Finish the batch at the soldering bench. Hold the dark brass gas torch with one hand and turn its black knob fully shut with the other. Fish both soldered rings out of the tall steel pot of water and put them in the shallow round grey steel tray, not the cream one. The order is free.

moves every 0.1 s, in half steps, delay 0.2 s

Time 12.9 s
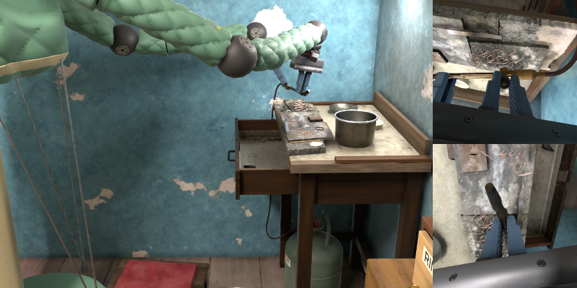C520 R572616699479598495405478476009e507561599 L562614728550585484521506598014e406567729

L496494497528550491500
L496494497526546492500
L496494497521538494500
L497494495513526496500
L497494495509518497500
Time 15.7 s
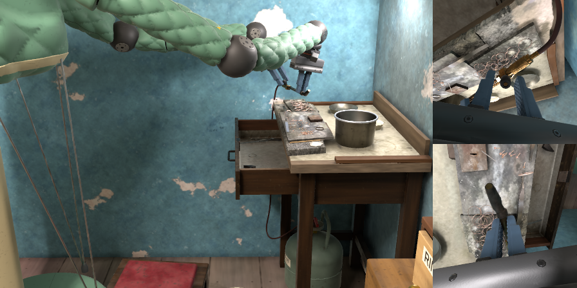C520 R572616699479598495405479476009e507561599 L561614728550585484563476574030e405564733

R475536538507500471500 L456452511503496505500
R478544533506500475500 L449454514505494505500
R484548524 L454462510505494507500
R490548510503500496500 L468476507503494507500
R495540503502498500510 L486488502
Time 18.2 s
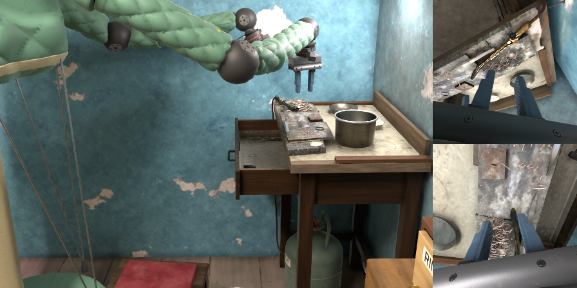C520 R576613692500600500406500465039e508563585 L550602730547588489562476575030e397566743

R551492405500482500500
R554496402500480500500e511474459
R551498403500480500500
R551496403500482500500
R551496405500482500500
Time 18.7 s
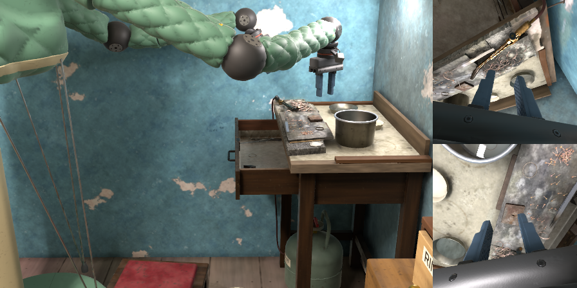C520 R590611667500600501414500449039e511556568 L550602730547588489562476575030e397566743

R553494404498480498500
R551496407500480498500
R545494416500484500500
R534496435500488500500
R518494465
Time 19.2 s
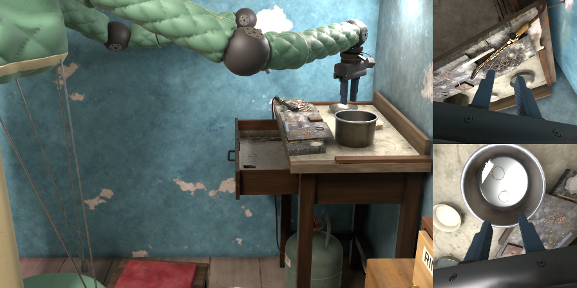C520 R604611643500600501424501435039e511550554 L550602730547588489562476575030e397566743

R504496487
hold
hold
R492522509500506500500
R487552518500512500500
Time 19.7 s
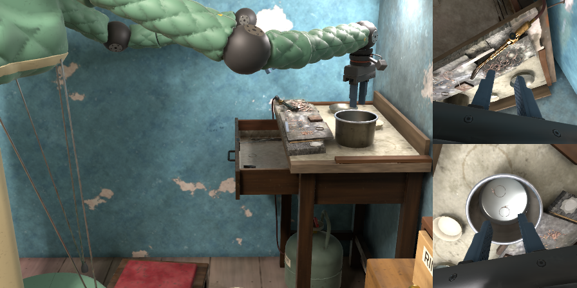C520 R607611636500600501427500432039e511548551 L550602730547588489562476575030e397566743

R481580529498520500500
R480592533498524498500
R483590528498518498500
R489578514500510500500
R493560505500504500500
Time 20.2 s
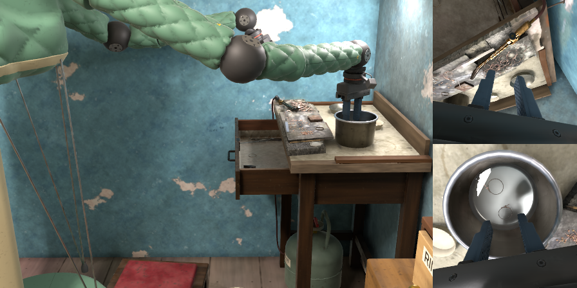C520 R604629642500600500418500443039e509555557 L550602730547588489562476575030e397566743

R496544499
R498532500
R496524499
R496518499
hold
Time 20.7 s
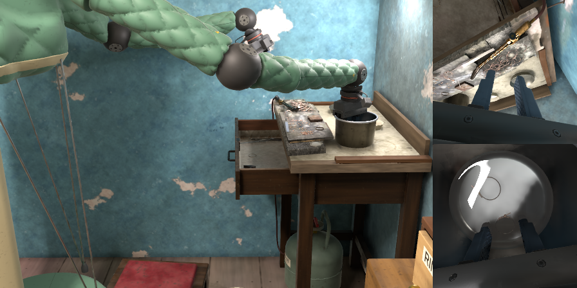C520 R604642643500600500416500445039e507561563 L549602730547588489562476575030e397566743

hold
hold
R496518499500500500461
hold
hold
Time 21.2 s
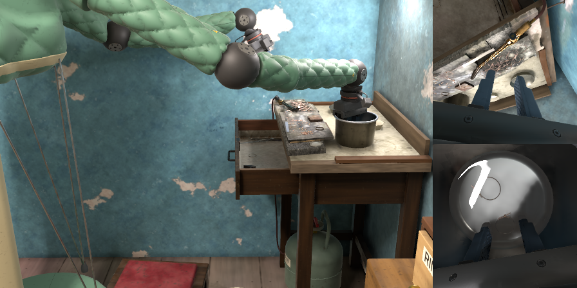C520 R604642643500600500416500445039e507561564 L549602730547588489562476575030e397566742

hold
hold
hold
R496488497
R496456497e510482502
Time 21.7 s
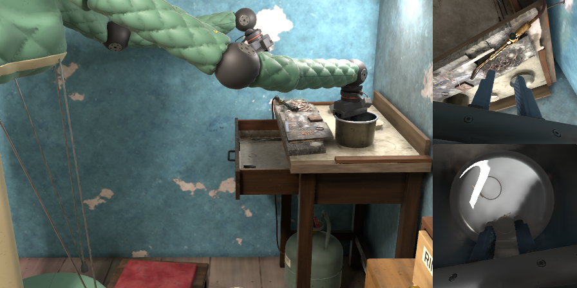C520 R604642644500600500416500445027e507561564 L550602730547588489562476575030e398566742

R501414496499494496500
R503384496496486489500
R504382499496480487500
R508396510494478487500
R515432531494474485500
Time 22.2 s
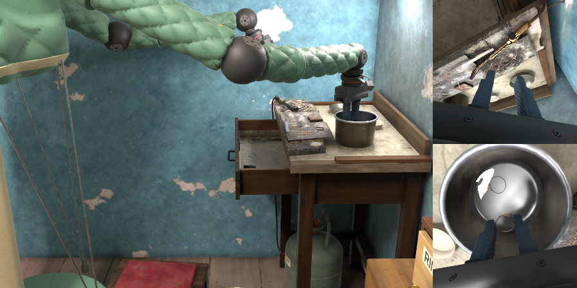C520 R605626643505600498420503440027e509556557 L550602730547588489562476575030e397566743

R519464554493472483500
R524486573491468480500
R524498583492468478500 L498498502
R522504585492468478500 L496496501
R519506589492466476500
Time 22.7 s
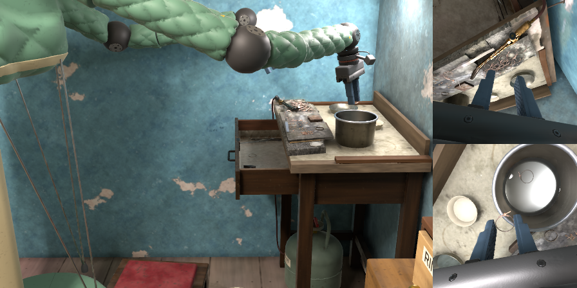C520 R610614655520598495438508422027e513550562 L550602730547588489562476575030e397566743

R516510586492468478500
R515514588494466479500 L496496497
R513518588494468479500
R513520588494468479500
R511520589492468478500
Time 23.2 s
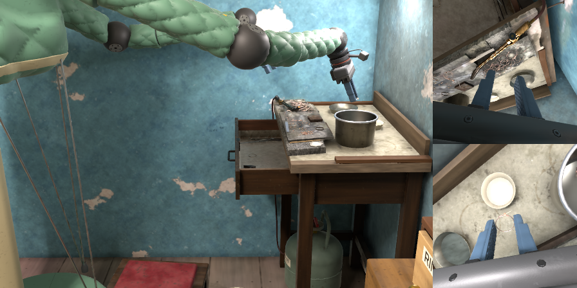C520 R616618677539592497465511407027e514551579 L550602730547588489562476575030e397566743

R513518590492466476500
R511516589494466477500
R511518589494466479500
R511518589492468478500
R511516587492468478500
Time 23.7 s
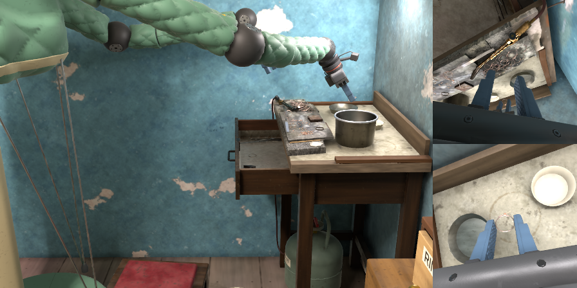C520 R620624700555583504495508400027e512553596 L550602730547588489562476575030e397566743

R508516581493470481500 L496496501
R507512568495474483500
R501504541498484489500
L498496498
R496496497
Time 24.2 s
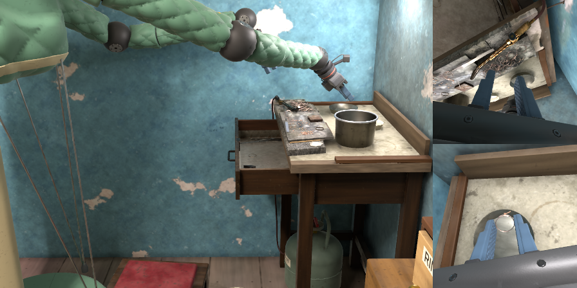C520 R623628721566574515522500402027e508553616 L550602731547588489562476575030e397566743

hold
hold
R493514505
R492530509 L496496501
R493534507
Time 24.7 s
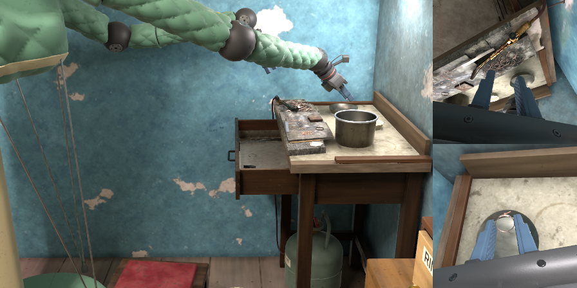C520 R624629721566574516523500403027e508553618 L550602730547588489562476575030e397566743

R494526501
R494520497
R492516497500500500510
R492506499500500500509
hold
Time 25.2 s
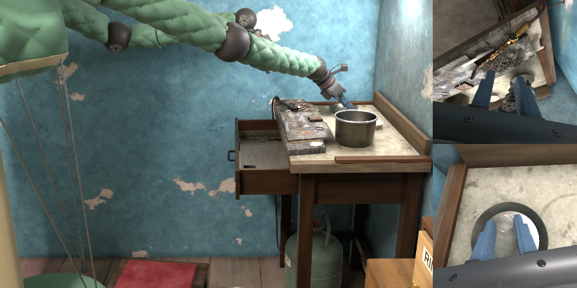C520 R623638723566574515523500403027e504555625 L550602730547588489562476575030e397566743

hold
R494492497 L498496500
hold
hold
L496496499
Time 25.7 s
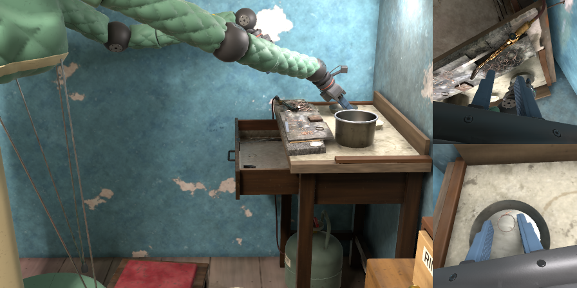C520 R623639723566574515523500403036e503556626 L550602730547588489562476575030e397566743

hold
hold
hold
R493466493500502502500
R493438485499504506503
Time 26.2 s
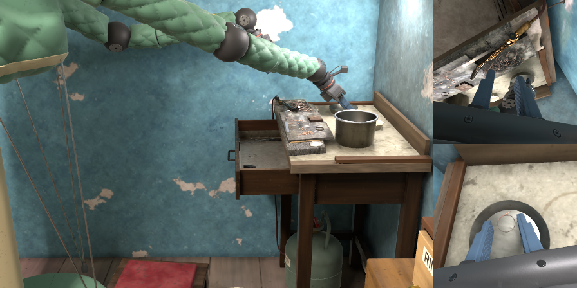C520 R623639723566574515523500403036e503556626 L550602730547588489562476575030e397566743

R491424456502510513500
R484434428503516521500e527480448
R482450402502522525500e525482437
R480458395501522527500
R479468389503522529500
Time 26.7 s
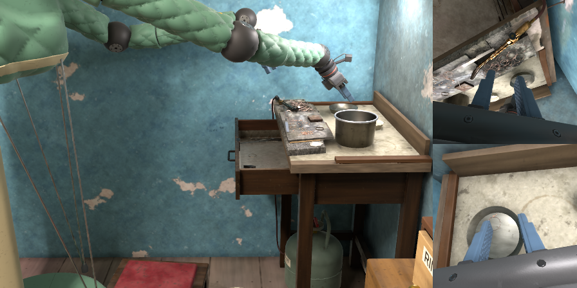C520 R621626713559580511514503401039e509553611 L550602730547588489562476575030e397566743

R479468389503522529500
R479470389503524529500
R477466388501524529500
R477468384501524529500 L496496501
R475472388503522529500
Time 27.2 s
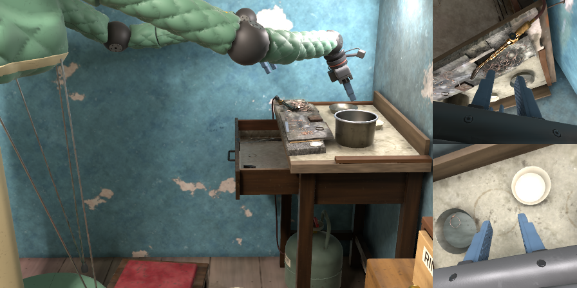C520 R616618685540592503493506400039e514550587 L550602730547588489562476575030e397566743

R477476386503524529500 L496496501
R475480386503524529500
R477484386501524529500 L498496500
R477486386501522529500
R479488401502520525500
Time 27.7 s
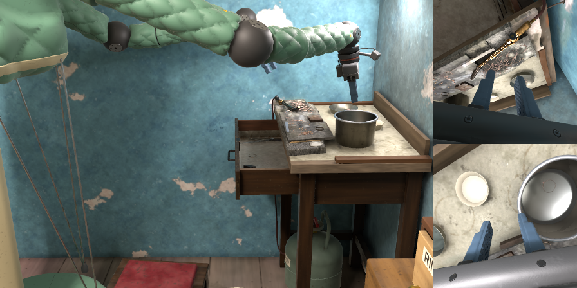C520 R611613656517599500472505404039e515547565 L550602730547588489562476575030e397566743

R481490420503516521500
R487492457500510512500
R495494483
R496496501
hold
